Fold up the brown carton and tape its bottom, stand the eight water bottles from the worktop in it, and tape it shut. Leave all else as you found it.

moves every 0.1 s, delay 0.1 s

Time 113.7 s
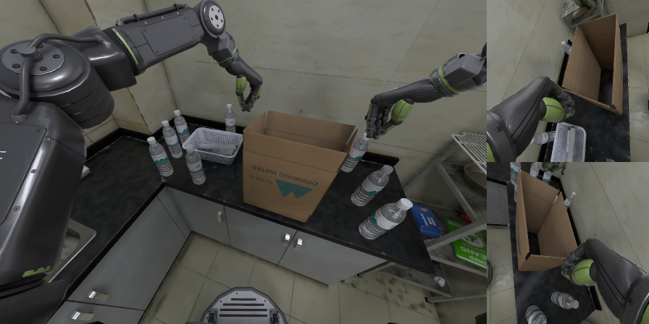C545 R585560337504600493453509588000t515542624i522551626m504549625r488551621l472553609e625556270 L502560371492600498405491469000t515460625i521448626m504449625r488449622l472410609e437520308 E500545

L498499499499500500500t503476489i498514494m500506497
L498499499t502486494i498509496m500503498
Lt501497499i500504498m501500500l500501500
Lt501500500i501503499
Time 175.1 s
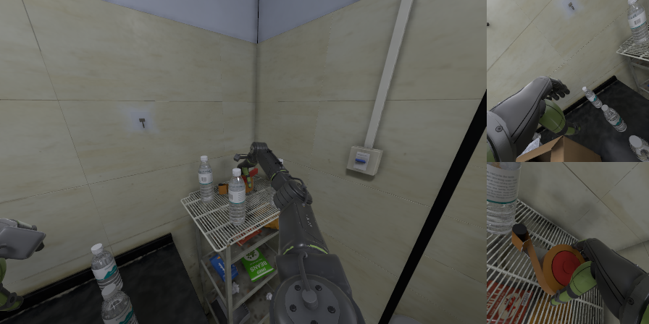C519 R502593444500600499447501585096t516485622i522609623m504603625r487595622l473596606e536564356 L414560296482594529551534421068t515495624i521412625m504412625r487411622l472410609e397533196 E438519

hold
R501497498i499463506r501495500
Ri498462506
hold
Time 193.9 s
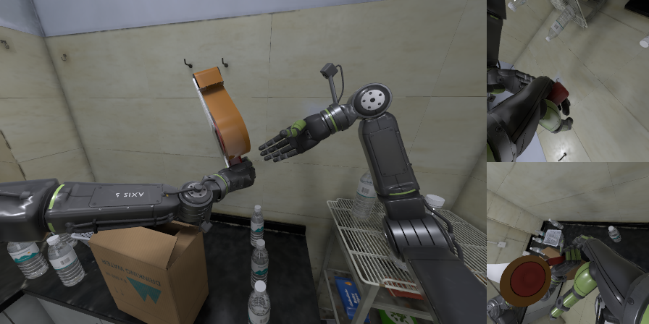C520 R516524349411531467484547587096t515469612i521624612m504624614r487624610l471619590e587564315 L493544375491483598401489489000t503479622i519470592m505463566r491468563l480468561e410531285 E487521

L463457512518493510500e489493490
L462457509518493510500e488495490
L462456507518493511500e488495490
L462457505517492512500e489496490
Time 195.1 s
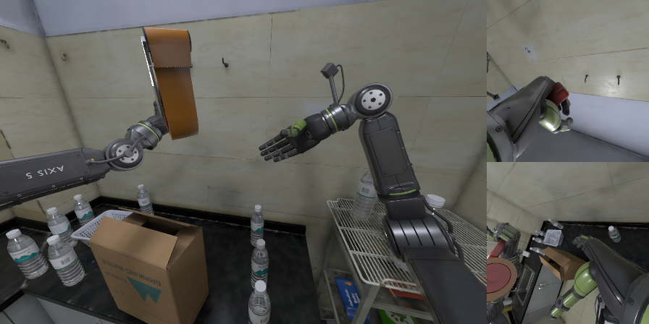C520 R517524349411531467484547587096t515469612i521624612m504624614r487624610l471619590e588564315 L445491375496411546431469435000t503480622i519470592m505463566r491468563l480468561e393529271 E487521

L467472486514489514500e491498489
L467474485513489515500e491497488
R497499498502499500500 L468476484512488515500e491497488
R493501497504498499500 L469479484512488514500e492498488
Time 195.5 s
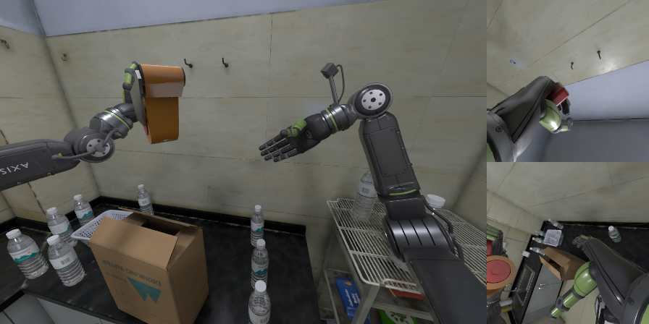C520 R516524349411531467484546587096t515469612i521624612m504624614r487624610l471619590e588565315 L432481369513404525451472418000t503480622i519470592m505463566r491468563l480468561e389528265 E487521

R483505496508496497500 L470482483511488514500e492498488
R473508494513493495500 L470484482511487515500e492497487
R464511492517491494500 L471486482511487515500e493497487
R459513491520490493500 L472489482510487515500e493498489
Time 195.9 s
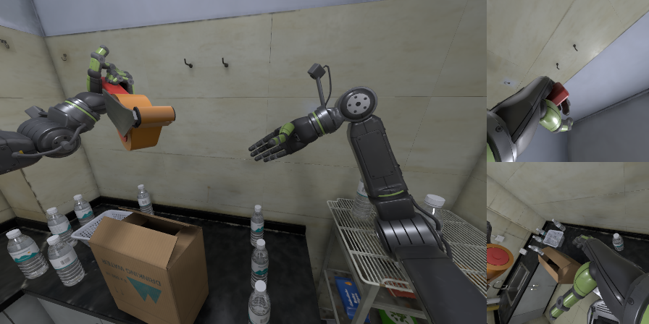C520 R506528347417543465478532592096t515469612i521624612m504624614r487624610l471619590e583565317 L420475361532406511474480406000t503480622i519470592m505463566r491468563l480468561e385527259 E487521

R456514490521490492500 L472491482509487516500e493498487
R456514490521490492500 L473494482509487517500e493498487
R457514490521490492500 L473497482509486517500e493499487
R457514491521490492500 L473500483508486517500e493500487
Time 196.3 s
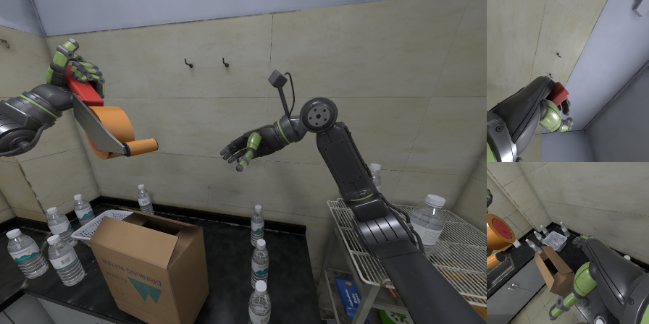C520 R487536344429563470466506594096t515469612i521624612m504624614r487624610l471619590e573566320 L409474354554416506498491400000t503480622i519470592m505463566r491468563l480468561e381527252 E487521

R457515491521489492500 L473503483507486517500e493501487
R457515490520489492500 L473504483507485517500
R458515490520490493500 L472507484506485518500
R458515490521490493500 L472510484505485518500e491508487
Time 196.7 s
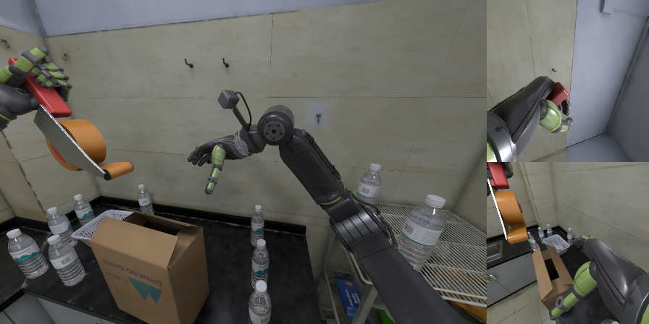C520 R468544341442579481450483585096t515469612i521624612m504624614r487624610l471619590e561565323 L397477348573433512520504402000t503480622i519470592m505463566r491468563l480468561e378528244 E487521

R458515490521490492500 L471514485504485518500e490512487
R458516490521490492500 L470517485503485519500e491511487
R458516490521490493500 L468520485503485519500e492511486
R459515490520490493500 L467522485502484519500
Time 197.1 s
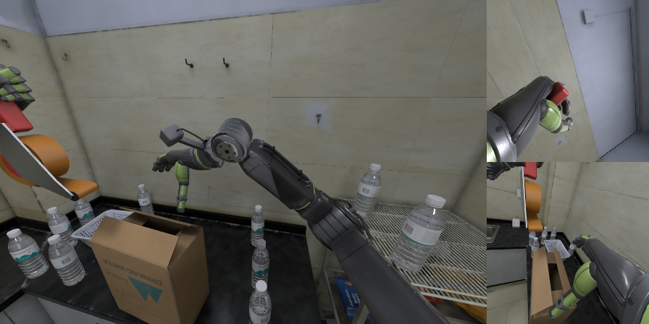C520 R450551339454589500435466568096t515470612i521624612m504624614r487624610l471619590e549563323 L383487342584454527539518410000t503480622i519470592m505463566r491468563l480468561e374534237 E487521

R461515490520490493500 L467525486501485518500
R465514491518491493500 L469524486500486516500
R473511493514493495500 L477519489500489513500
R484506495509495497500 L487512493500493509500
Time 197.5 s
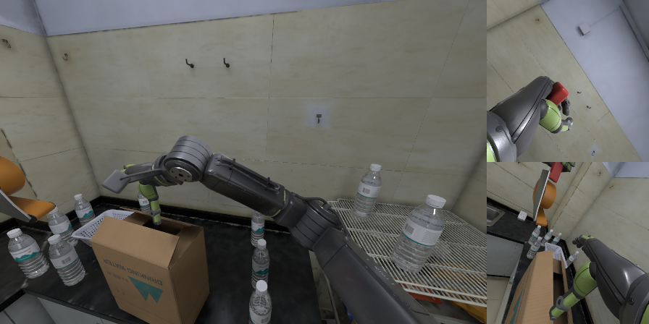C520 R434558336463591518423459548096t515470612i521624612m504624614r487624610l471619590e538562322 L369499338585473545552529420000t503480622i519470592m505463566r491468563l480468561e371538230 E487521

R494503497505498499500 L497504497499497505500
L502499499
L504497499500500501500
L503498498500500502500
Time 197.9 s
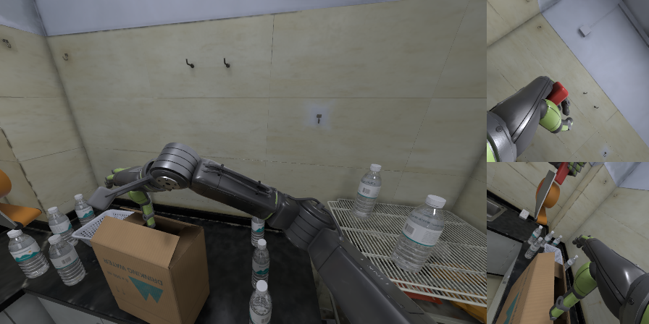C520 R432559336464591521421458545096t515470612i521624612m504624614r487624610l471619590e536562321 L367500338585476547553531421000t503480622i519470592m505463566r491468563l480468561e371539230 E487521

L501498498500500502500
hold
hold
L504497498500500502500
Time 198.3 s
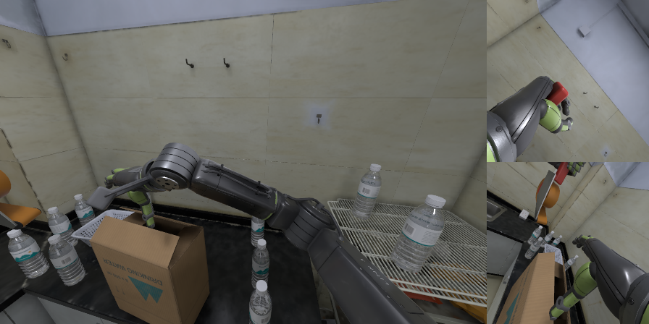C520 R432559336464591521421458545096t515470612i521624612m504624614r487624610l471619590e536562321 L367501338585477547553532421000t503480622i519470592m505463566r491468563l480468561e371539230 E487521

hold
R503498499
R504498499
R504499499
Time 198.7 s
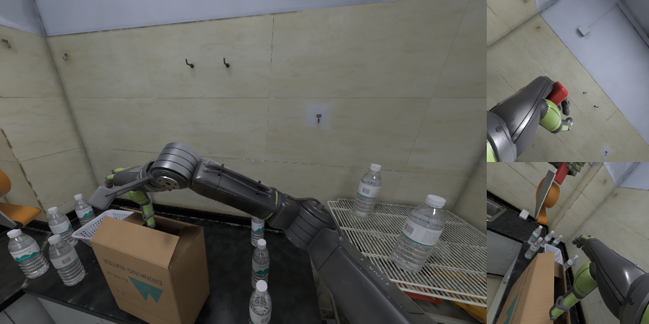C520 R432559336464591521421458545096t515470612i521624612m504624614r487624610l471619590e536562322 L367500338585477547552532421000t503480622i519470592m505463566r491468563l480468561e371539230 E487521

R503499499
L502498499
hold
hold
B498503495
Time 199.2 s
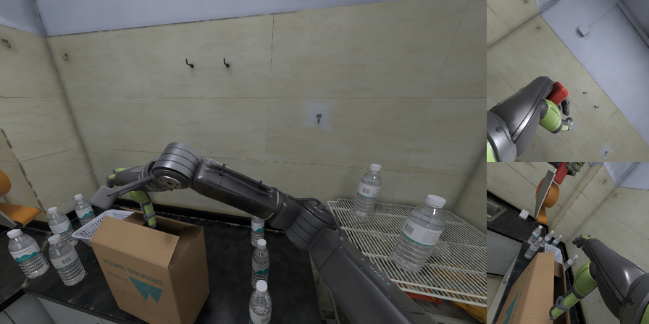C520 R433559336464591521421458545096t515470612i521624612m504624614r487624610l471619590e537562322 L367500338585477547552532421000t503480622i519470592m505463566r491468563l480468561e371539230 E487521

B494511486
B490520474
B486529462
B482537452
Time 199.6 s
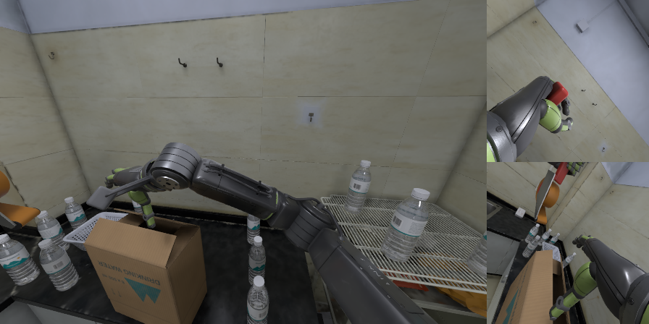C520 R432559335463591521421458545096t515470612i521624612m504624614r487624610l471619590e534561321 L367500337585478547552532421000t503480622i519470592m505463566r491468563l480468561e369539229 E487521

B479544444
B477549438
B476553433
B476554431
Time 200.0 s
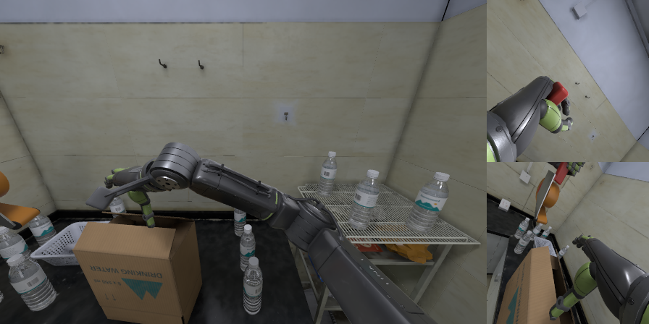C520 R432558336464591521421458545096t515470612i521624612m504624614r487624610l471619590e536562322 L367500337585477547552532421000t503480622i519470592m505463566r491468563l480468561e370539230 E487521

B476554430
B476553431
B477551435
B478546441
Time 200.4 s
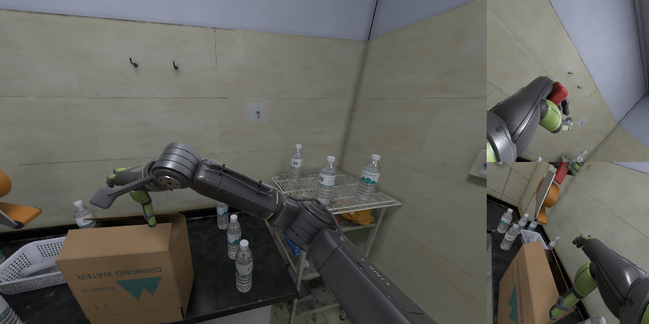C520 R433559337464591521421458545096t515470612i521624612m504624614r487624610l471619590e536562322 L367500338585477547552532421000t503480622i519470592m505463566r491468563l480468561e371538231 E487521

B481539450
B485531459
B489524469
B493514480
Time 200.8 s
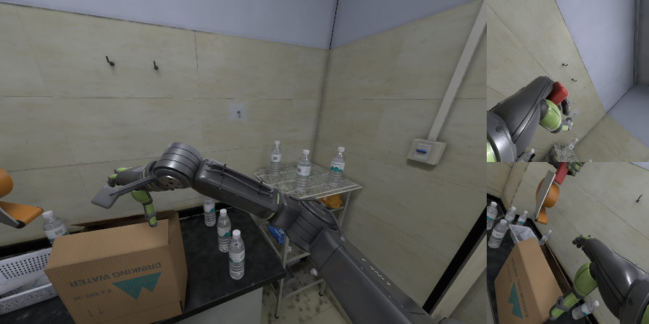C520 R433559337464591521421458545096t515470612i521624612m504624614r487624610l471619590e538562323 L368500338585477547552532421000t503480622i519470592m505463566r491468563l480468561e372538231 E488521

B497506492
hold
hold
hold
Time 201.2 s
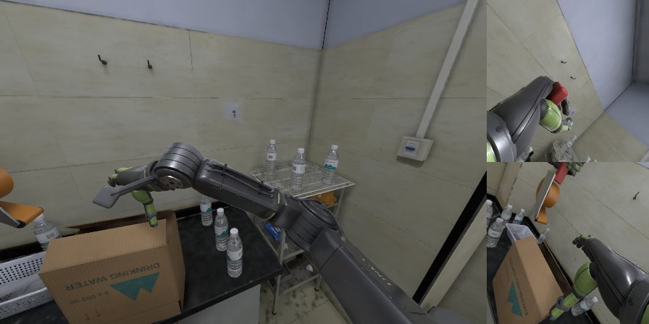C520 R433559336464591521421458545096t515470612i521624612m504624614r487624610l471619590e537562322 L368500338585478547552532421000t503480622i519470592m505463566r491468563l480468561e371538230 E487521

hold
hold
hold
hold
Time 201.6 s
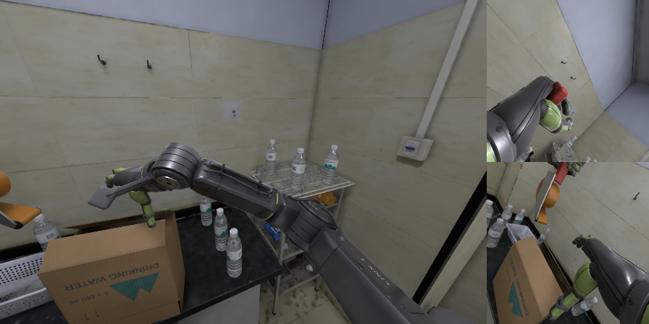C520 R433559336464591521421458545096t515470612i521624612m504624614r487624610l471619590e537562322 L367501338585477547552532421000t503480622i519470592m505463566r491468563l480468561e371539230 E487521

hold
L503497499
Rt516511506i501503499m500502500r500501499
R501499498t548539506i503508495m500506500r500504498l499501499
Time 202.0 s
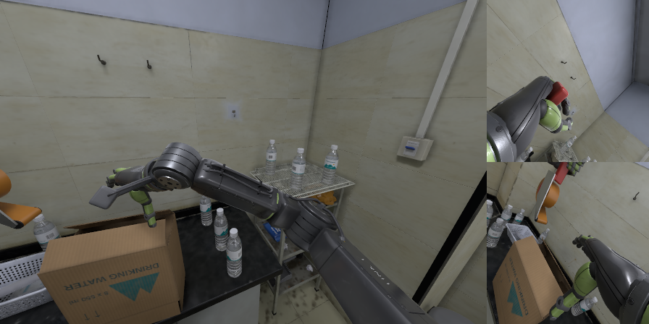C520 R433559336464591521421458545096t519472614i521625612m504625614r487625610l471619590e536562322 L367500338585477547552532421000t503480622i519470592m505463566r491468563l480468561e371538230 E487521

Rt563569492i504512491m500519495r498508496l496502498
Rt546591470i504513490m500524490r496515492l493500500
Rt502591459i503511490m500516492r496515491l491502497 L503498498
Rt475566468r498508494
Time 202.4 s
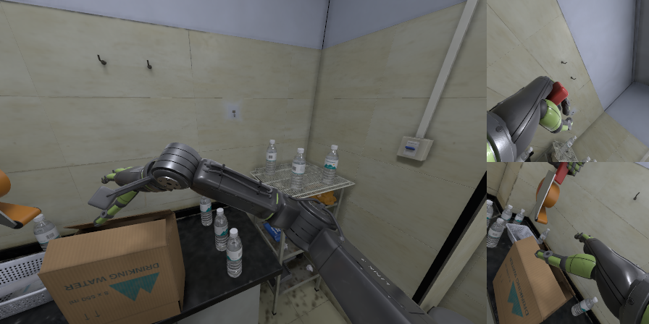C520 R433559336464591521421458545060t584570590i526641600m504650605r483641601l464619591e536562322 L367500338585477547552532421000t503480622i519470592m505463566r491468563l480468561e371539230 E487521

Rt472534484m500502498r499504496l496503496
Rt485511497m500502498
Rt493503500m500502498 E502500
Rt497501500m500502499l499502497 E518503
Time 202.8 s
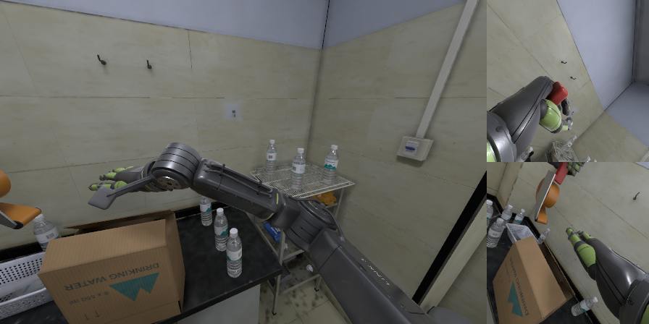C520 R433559336464591521421458545029t557603574i527643597m504652603r482645597l461620588e537562321 L367500338585477547552532421000t503480622i519470592m505463566r491468563l480468561e371539230 E488521

E547508
E581515
E608520
E618522
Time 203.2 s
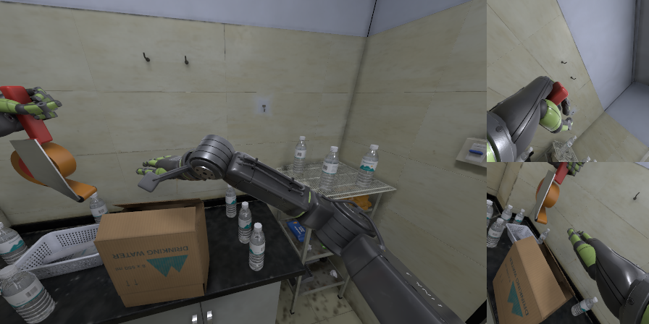C523 R465558351471591530437458565029t556604574i527643597m504654602r482645597l461620589e561561308 L403499370595477522528532410000t503480622i519470592m505463566r491468563l480468561e376537266 E504523

E611521
E586516
E551509
hold
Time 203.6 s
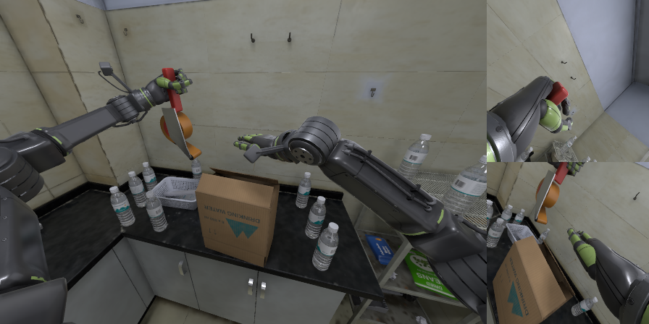C528 R516556355485591539468458585029t556604574i527643597m504654602r482645597l461620589e587559277 L467498397596477482490532406000t503480622i519470592m505463566r491468563l480468561e401536312 E527528

hold
hold
hold
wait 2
R502506500
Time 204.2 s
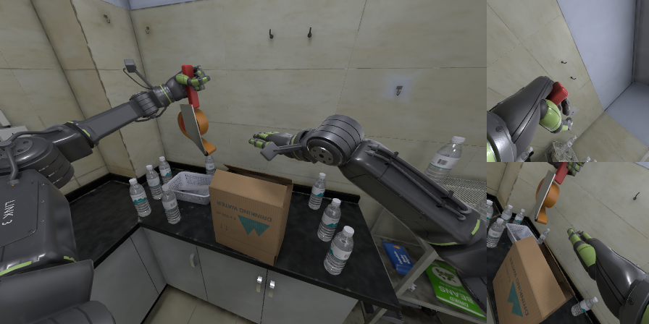C528 R520556354487591540470458586029t556604574i527643597m504654602r482645597l461620589e589559275 L471498398595477480488532406000t503480622i519470592m505463566r491468563l480468561e404536315 E529528

R503515502
R505527505
R506535507
R507541508
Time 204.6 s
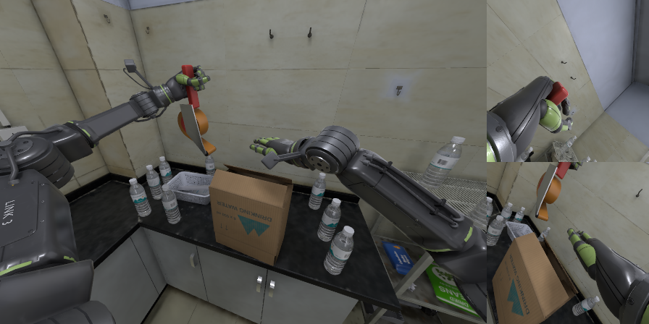C528 R522565356487591540470458586029t556604574i527643597m504654602r482645597l461620589e590566274 L472498398595477480488532406000t503480622i519470592m505463566r491468563l480468561e404536315 E529528

R507540508
R505531506
R503519504
R502509501
